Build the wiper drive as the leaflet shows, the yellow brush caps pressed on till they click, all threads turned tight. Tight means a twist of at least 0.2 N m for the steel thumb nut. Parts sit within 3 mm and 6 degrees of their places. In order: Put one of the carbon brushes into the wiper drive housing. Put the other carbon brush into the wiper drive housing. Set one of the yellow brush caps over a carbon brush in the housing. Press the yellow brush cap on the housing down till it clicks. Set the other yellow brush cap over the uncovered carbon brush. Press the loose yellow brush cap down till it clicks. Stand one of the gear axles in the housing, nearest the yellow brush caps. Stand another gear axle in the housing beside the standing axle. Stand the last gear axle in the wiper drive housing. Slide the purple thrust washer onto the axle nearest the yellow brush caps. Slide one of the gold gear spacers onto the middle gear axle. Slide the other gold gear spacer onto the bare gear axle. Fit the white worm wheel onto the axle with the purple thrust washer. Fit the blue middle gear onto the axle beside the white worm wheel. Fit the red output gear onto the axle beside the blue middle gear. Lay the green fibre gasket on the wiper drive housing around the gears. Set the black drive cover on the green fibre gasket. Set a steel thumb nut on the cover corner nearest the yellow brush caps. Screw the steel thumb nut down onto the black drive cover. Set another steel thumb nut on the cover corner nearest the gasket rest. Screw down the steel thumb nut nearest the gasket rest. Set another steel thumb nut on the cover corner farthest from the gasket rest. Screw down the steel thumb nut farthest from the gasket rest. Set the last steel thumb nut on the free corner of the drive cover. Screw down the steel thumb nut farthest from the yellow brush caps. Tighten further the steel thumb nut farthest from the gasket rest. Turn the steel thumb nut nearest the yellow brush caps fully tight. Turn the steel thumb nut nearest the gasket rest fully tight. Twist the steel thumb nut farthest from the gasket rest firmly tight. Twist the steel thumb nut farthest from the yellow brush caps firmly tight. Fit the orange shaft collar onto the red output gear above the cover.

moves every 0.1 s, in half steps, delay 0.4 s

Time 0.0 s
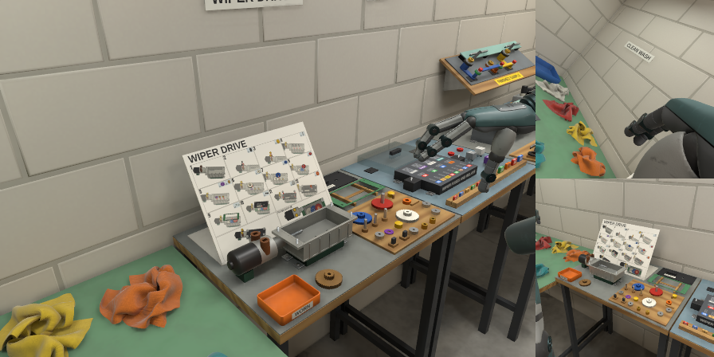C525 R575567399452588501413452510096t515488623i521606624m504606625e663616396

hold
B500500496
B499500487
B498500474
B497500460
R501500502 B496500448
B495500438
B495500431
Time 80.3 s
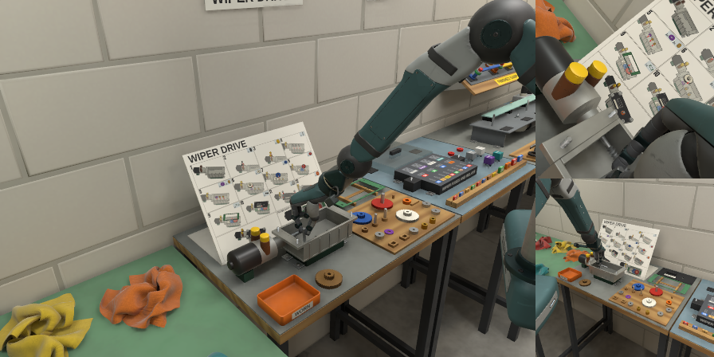C525 R521635467498600501419497559000t516538624i516556626m507545563e594517418

R500508500
R500506500
R502506499
R502508499
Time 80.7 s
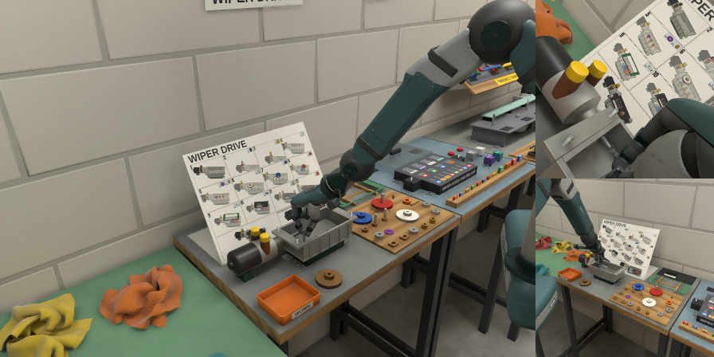C525 R521636467495600503419494559000t516538624i516556626m507545563e594517418

R500510500
R500510500
hold
hold
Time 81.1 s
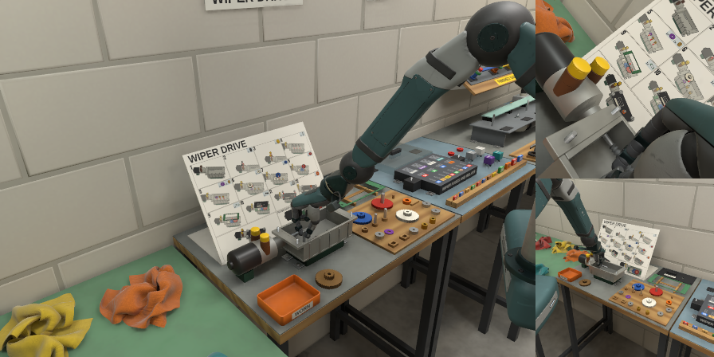C525 R521637467495600503419494559000t516538624i516556626m507545563e594518418

Rt501508497i501492497
Rt500503499i500497499
Rt500499500i500501500
Rt500497500i499503500
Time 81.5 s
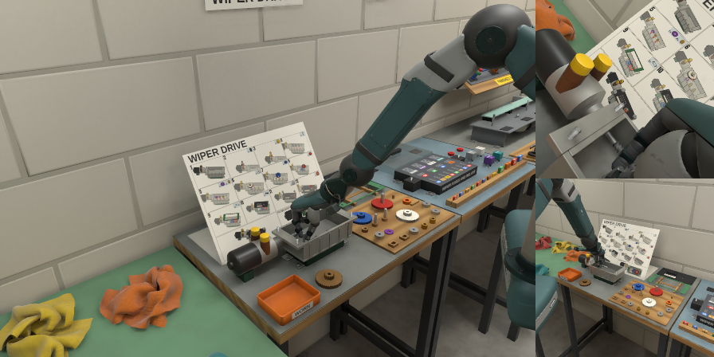C525 R521639467495600503419494559000t516538624i516556626m507545563e593519419

R500500500t500495500i499505500
Rt500494500i499506500m500499505
Rt500496500i500503500m500499504
Rm500499508
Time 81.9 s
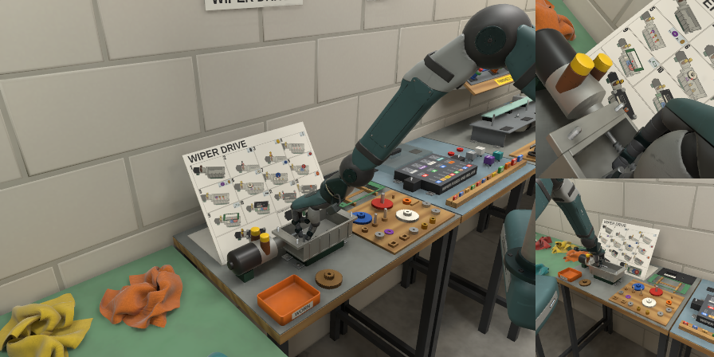C525 R521639467495600503419494559000t515537624i516558626m507545563e593519419

hold
Rm500501504
R502494499m500500502
R503466500m500500502
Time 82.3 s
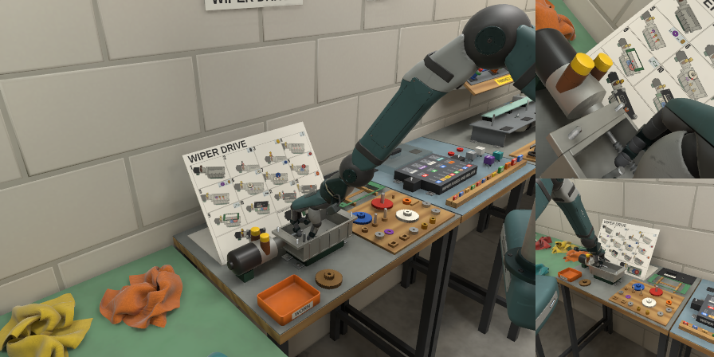C525 R521639467495600503419494559007t515532624i515563626m507544567e593519419

R509440506500502500500t500498500i500501500
R537438520500508500500m500500502
R564454538500514500500t500499500
R582474549500516500500
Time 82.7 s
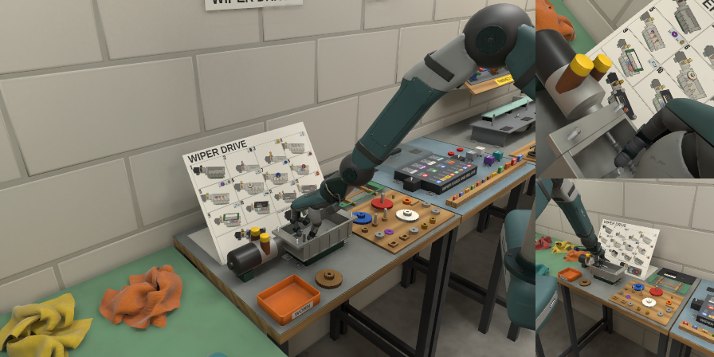C525 R521639467495600503419494559007t515532624i516563626m507544572e593519419

R587490553499518498500
R590498554499520498500
R591498555499520498500
R592498557499520498500
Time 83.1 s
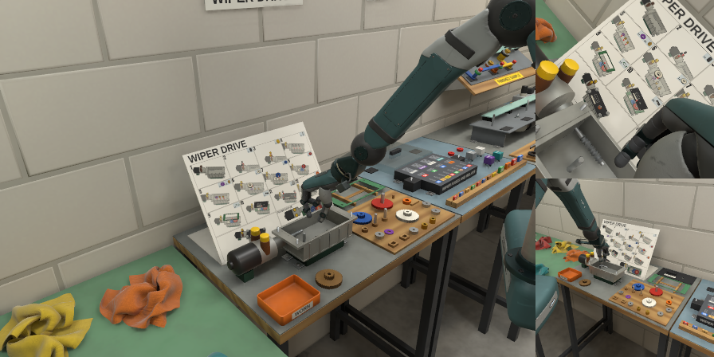C525 R530627472495600503424494564009t515530624i516564626m507543574e600511417

R592498557499520498500
R592500557500520497500
R592502557500520497500
R586518554499518498500
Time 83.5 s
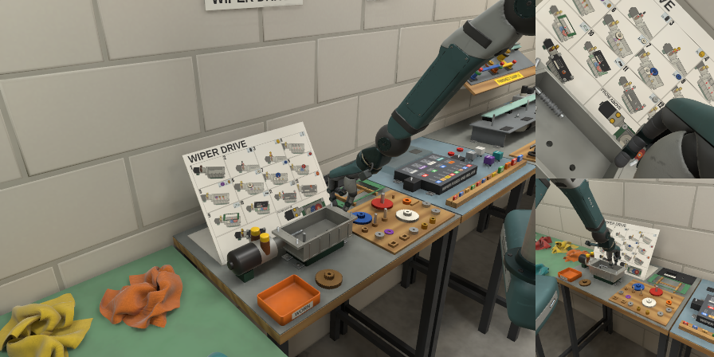C525 R548626483496600503433495574009t515530624i516564626m507543574e609507421

R575536547499516498500
R548554529500510500500
R522560514
R507542503
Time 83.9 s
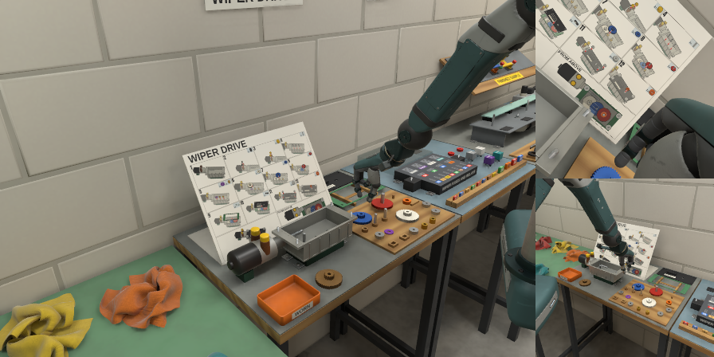C525 R566626494497600503445496583009t515530624i516564626m507543574e616505425

R503516500
R503500500500500500500
hold
R500500500
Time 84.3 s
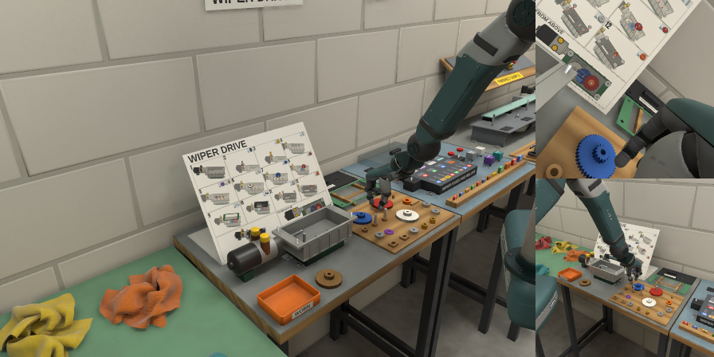C525 R574637499498600503450497586009t515530624i516564626m507543574e618511432

R500502500
R500514503
R501526504t500505500i500494500
R501534504
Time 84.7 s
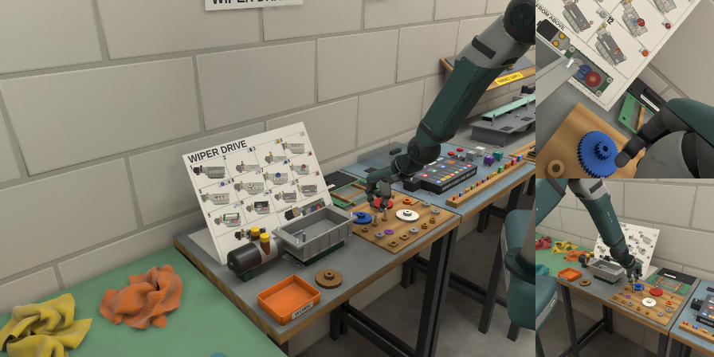C525 R575638499498600503450496587009t515530624i516564626m507543574e617512433

R501532502t500505500i500494500
R500520500t500505500i501493500
Rt500504500i501494500
Rt500505500i501494499
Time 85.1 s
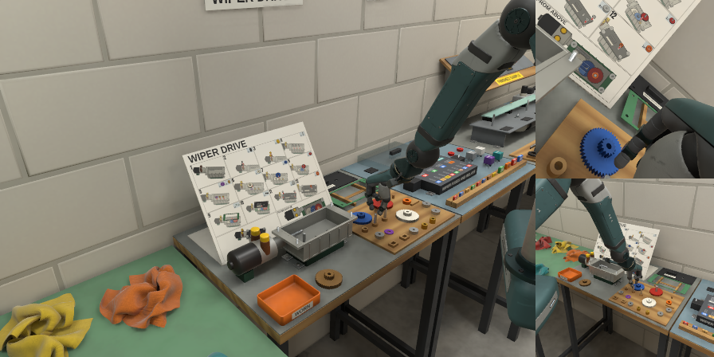C525 R575642500498600503450497587005t515532624i516561626m507543574e616514435

Rt500503499i501495498
Rt501506497i501493497m500500497
hold
Rt501508498i501493498m500500497
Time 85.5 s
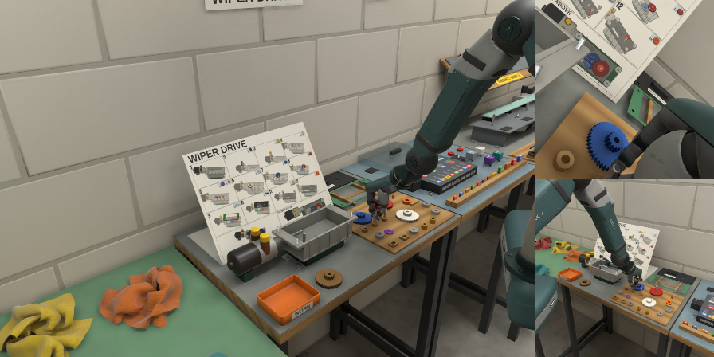C525 R575645500498600503450496587000t515536625i516555627m507543574e615517437

Ri501495499m500500497
Rt501503500m500500497
Rm500500497
Rt501503499m500500497
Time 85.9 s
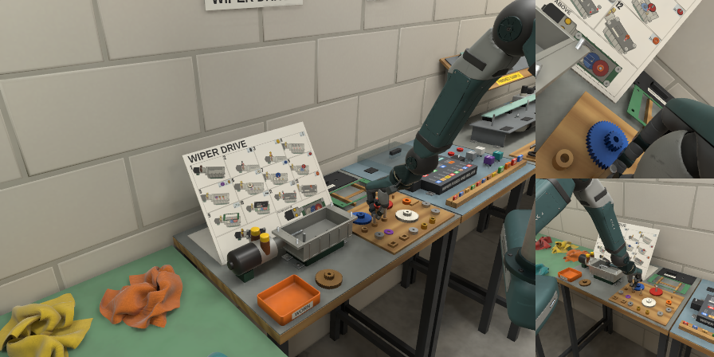C525 R575645500498600503450496587000t515538623i517551625m507543572e615517437

hold
Rt501501499i500499499m500500501
Rt501495500i499506500m500500505
Rt500491500i498512500m499500506
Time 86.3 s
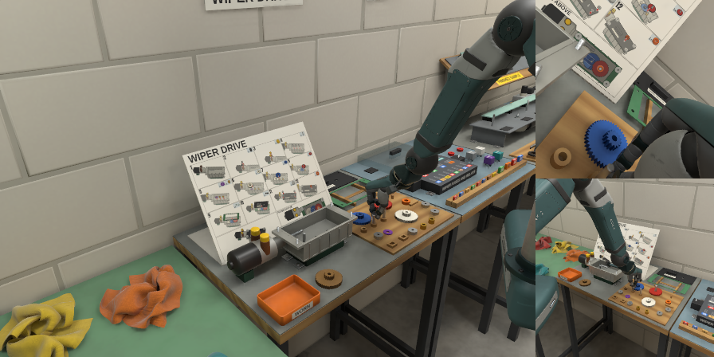C525 R575645500498600503450496587000t515539624i517551625m507543568e615517437

Rt500492501i498512501m499500506
Ri499508500m500500502
Rm500500501
hold
R502496499
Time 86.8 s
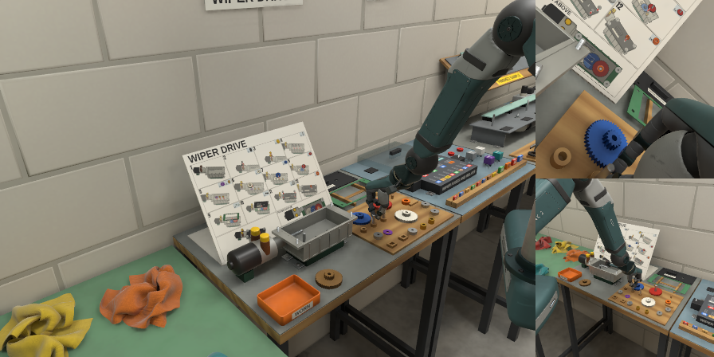C525 R575645500498600503450496587000t515535624i516556625m506543571e615517437

R502474499
R500450500
R500458500
R502482499
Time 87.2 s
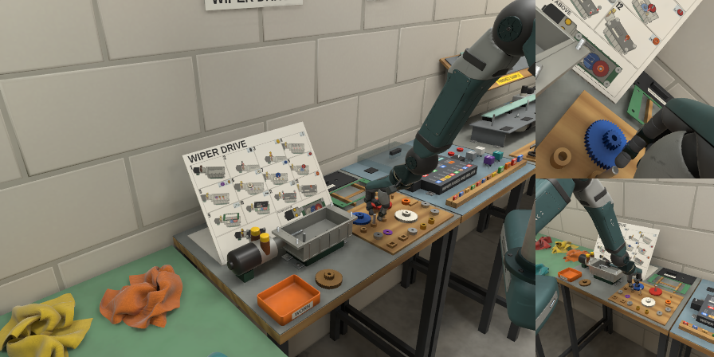C525 R575645500498600503450496587008t515530625i515563625m506543574e615517437

hold
hold
hold
R495514496
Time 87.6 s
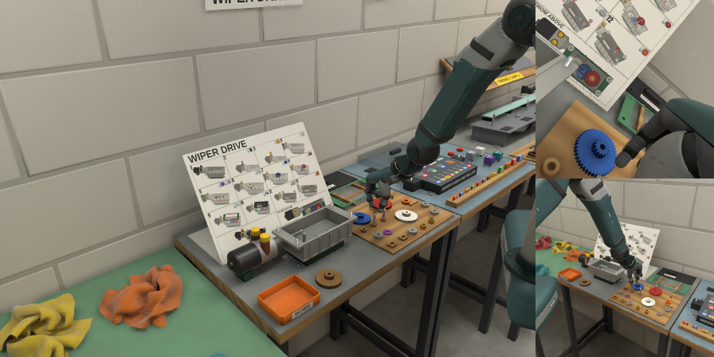C525 R575638500498600503450496587009t515530625i515563625m506544574e617513434

R491528494500498500500t500507500i500497501
R494536495
R498532497t500506500i500495500
R500520500t500506500i501493500
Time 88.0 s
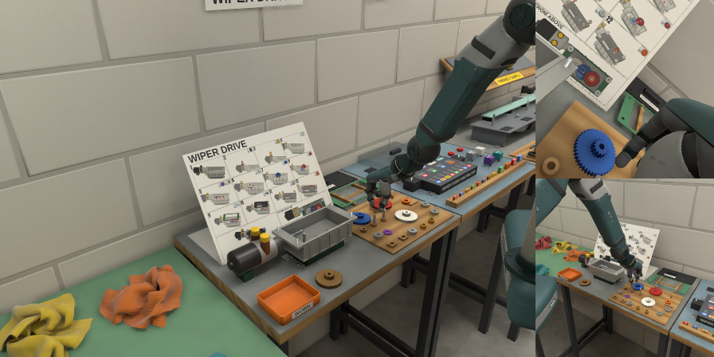C525 R575638500498600503450496587009t515530625i515563625m506544574e617512434

Rt500505500i501493500
Rt500501499i500496499
Rt501505498i501495498
Rt501510496i501492496m500500497
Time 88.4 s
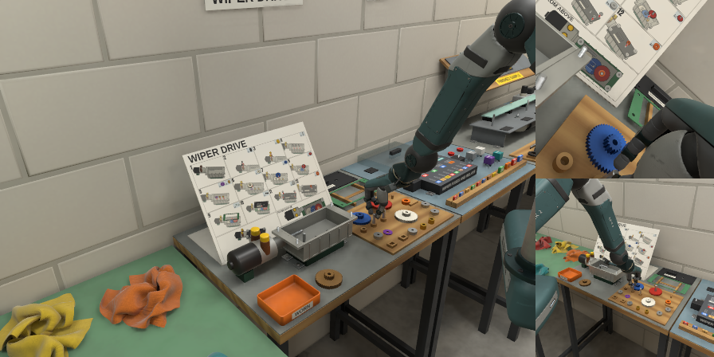C525 R574643499498600503449497586002t515536625i515561626m506543574e615516436

Rt502513496i502490496
R500494500m500500497
R500472500t501511496m500500497
R500444500m500500497
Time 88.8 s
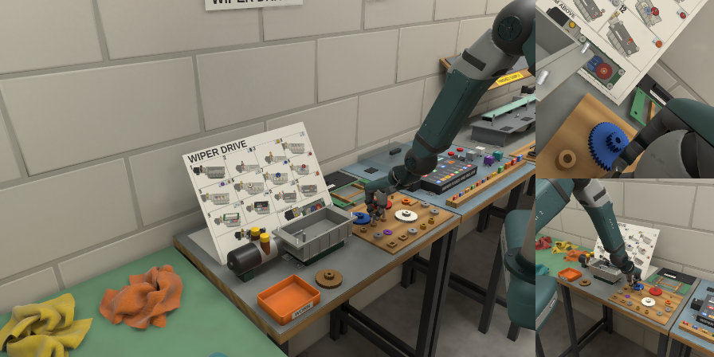C525 R574645499498600503449496586000t515537625i516557626m506543574e615517437

R498418497m500500497
R491406491500498500500
R468414479500492500500m500500497
R442436468499486498500
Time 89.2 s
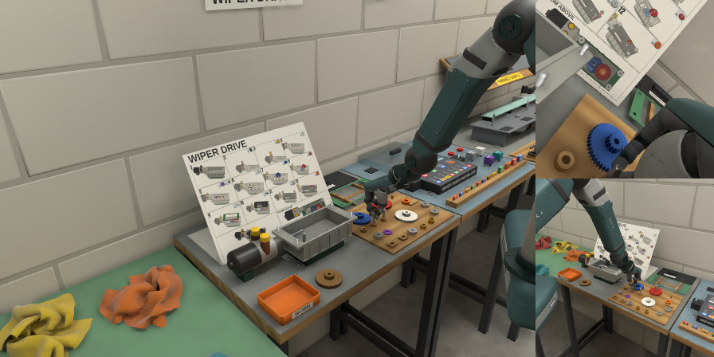C525 R573643499498600503449496586000t515539624i516556625m506544570e615516436

R423464457499482498500
R412486450500480500500m500500497
R407500446500480500500
R407504446500480500500
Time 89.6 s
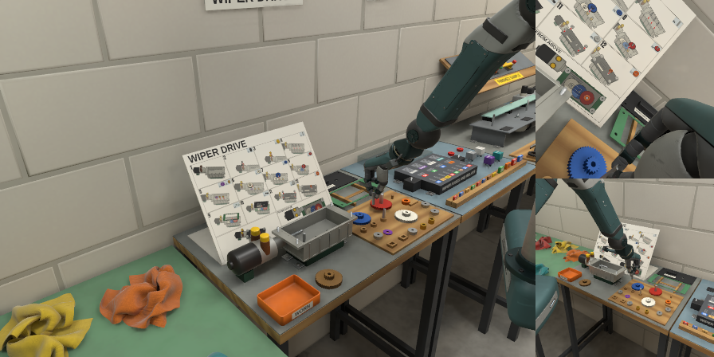C525 R572627498498600503448496585000t515539624i516556625m506544568e619505426

R406506444500480500500m500501499
R407508446498482501500
R412522450500484503500
R423540454501484502500
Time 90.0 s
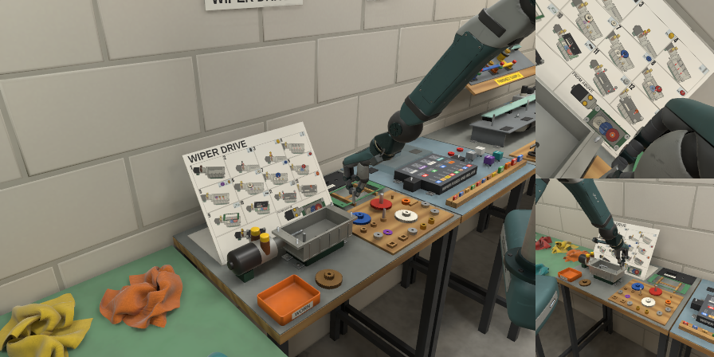C525 R554621488498600503436497577000t515539624i516556625m506544564e614504421

R451558469
R480562485500496500500
R497542495
hold
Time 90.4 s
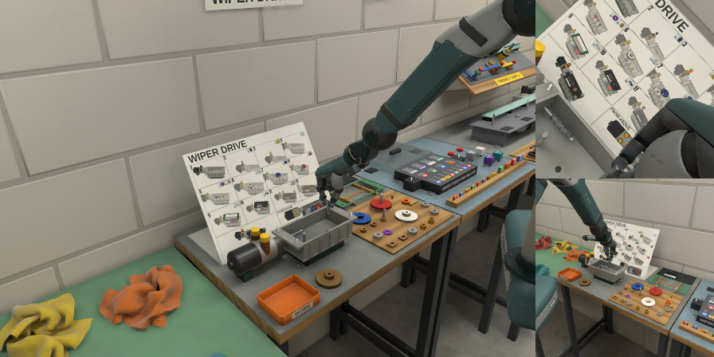C525 R535623477498600502426497568000t515539624i516556625m506545563e605508418

hold
hold
R500500500
R502502499502500503500t502510497
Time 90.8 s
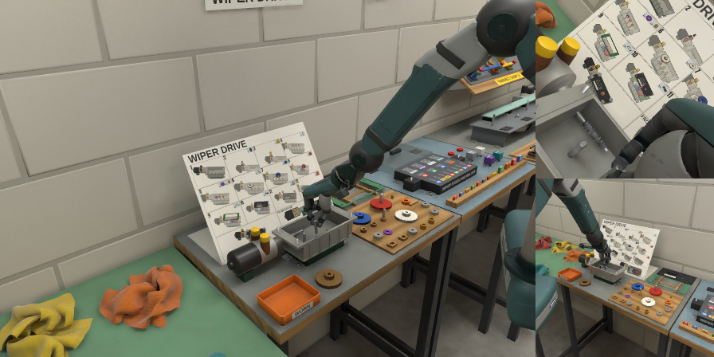C525 R529634474498600502423497564000t515539624i516556625m506545563e598515421

R503504498503500505500
R503506498
R503508500501500502500
R500508500
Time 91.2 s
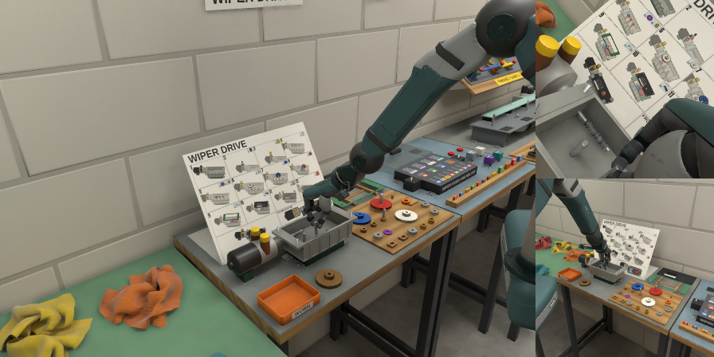C525 R529634473497600502423496564000t515539624i516556625m506545563e598515420

R500508500
R500506500
R500508500
R500508500
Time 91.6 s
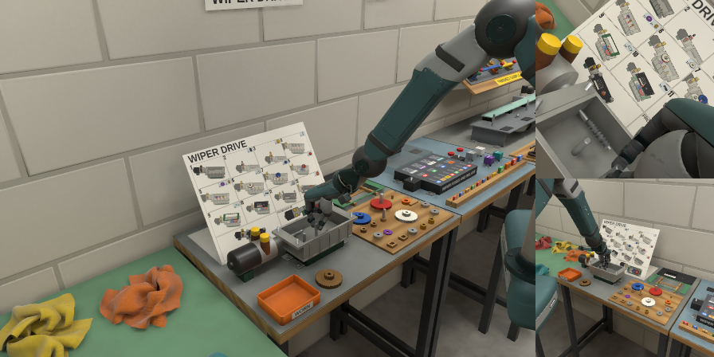C525 R529636473495600504423494564000t516539624i516556625m506545563e598516421

R502510499
hold
R500502500
hold
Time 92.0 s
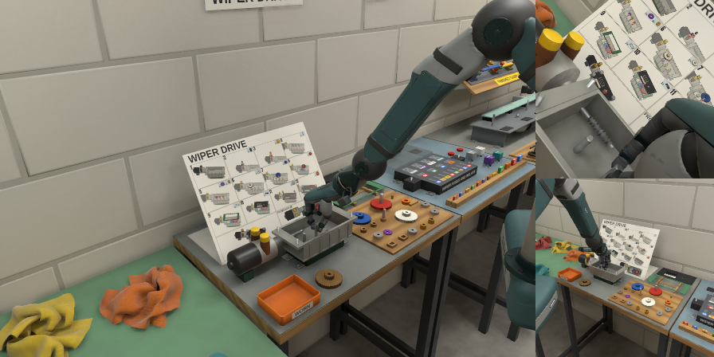C525 R529637473495600504423493564000t515539624i516556625m506545563e597517421

R500500500
Rt502508498i501492498
Rt500503499i500497499
Rt500499500i500501500
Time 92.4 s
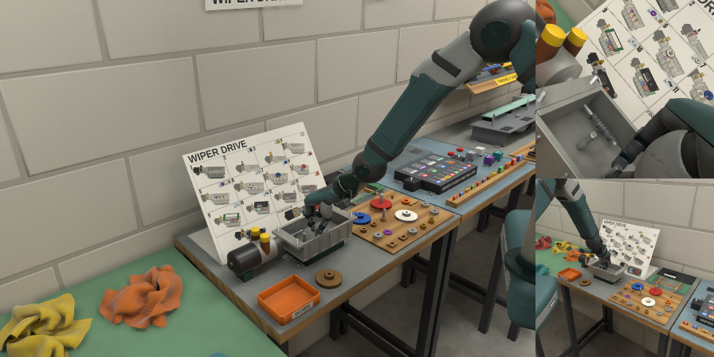C525 R529639473495600504423493564000t515539624i516556625m506545563e597517422

Rt500497500i500503500
Rt500495500i500505500
Rt500494500i499505500m500498503
Ri499503500m500497505
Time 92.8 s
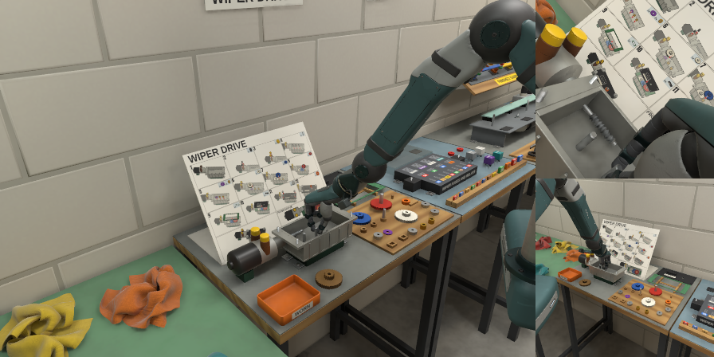C525 R529639473495600504423493564000t516539624i516557626m506545563e597517422

Rt500498500m500500506
Rm500500504
hold
R500494500m500500502
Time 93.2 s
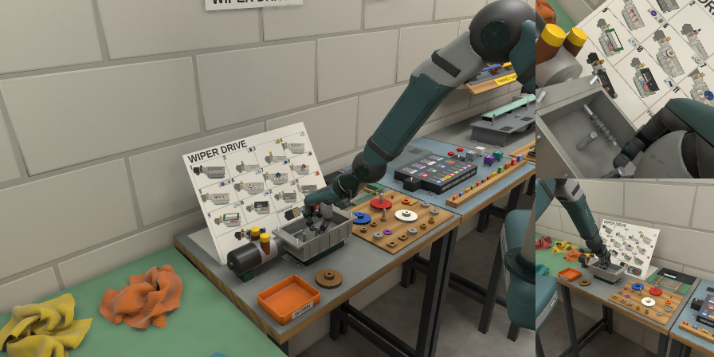C525 R529639473495600504423493564003t515535625i516560626m506545563e597517422

R503466500m500500502
R511440505500502500500t500498500i500501500m500500502
R537438520500508500500m500500502
R564454538499514498500m500500502
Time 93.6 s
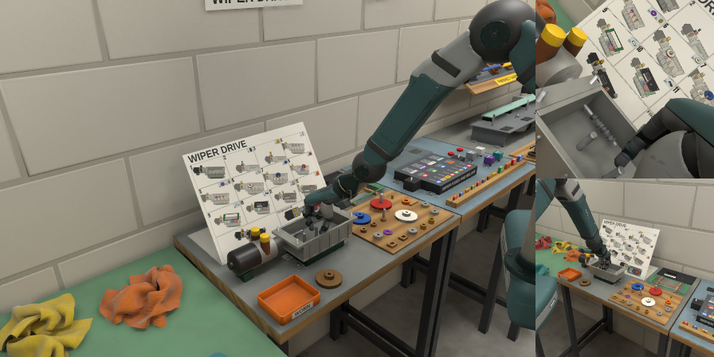C525 R529639473495600504423493564007t515532625i515563626m506543569e597517422

R581476551499518498500m500500502
R586490554499518498500
R590496554499520498500m500501502
R591498555499520498500
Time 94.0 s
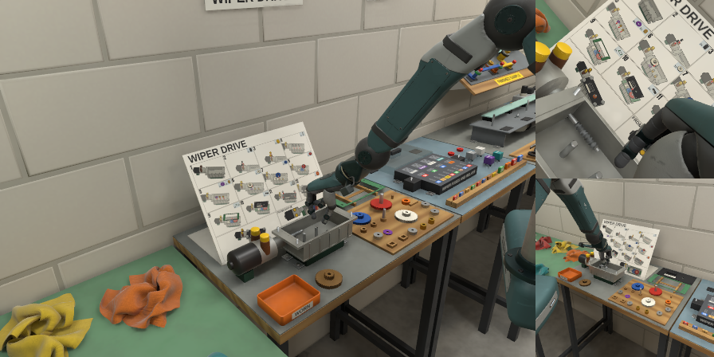C525 R532629475495600505425493566008t515530625i515563626m506543572e602511419

R592498557499520498500
R591500555499520498500
R591500555499520498500
R590502556499520498500
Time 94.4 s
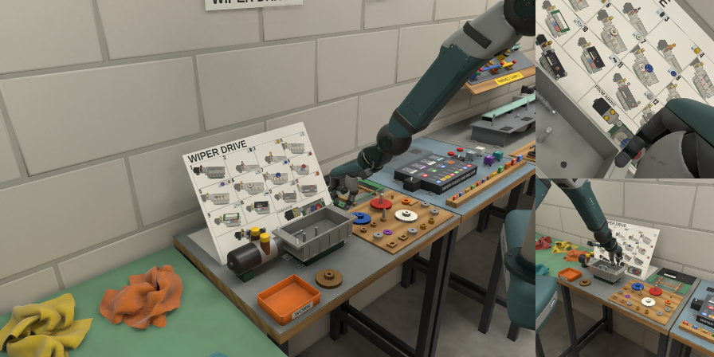C525 R549626485496600504434494575009t515530624i515564626m506543574e610507422

R586518554499520498500
R575538547500518500500
R548556529
R521560512500504500500
